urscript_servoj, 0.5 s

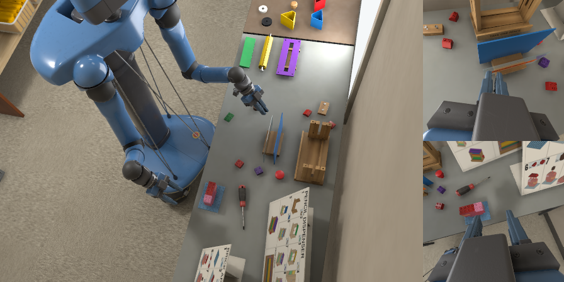R joints 34 9 132 32 -106 -30, 493 -359 226, 66 17 -73, 25 -97 0, 50. L joints 1 2 123 4 -82 -5, 562 208 144, 68 -6 -73, -9 -100 0, 9. Torso joints 616. Base. Camera 1080 -596 1779, -35 30 -89, 81 57 -13
servoj([0.5958, 0.1516, 2.3065, 0.5584, -1.8548, -0.5170]) # right
rq_move(118) # right
servoj([0.0197, 0.0279, 2.1428, 0.0754, -1.4240, -0.0889]) # left
rq_move(231) # left
set_torso([0.616])
set_base([0.000, 0.000, 0.0000])

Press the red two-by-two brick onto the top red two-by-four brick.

servoj([0.2527, 0.0436, 2.0908, 0.0232, -1.3844, -0.0248]) # left
rq_move(230) # left
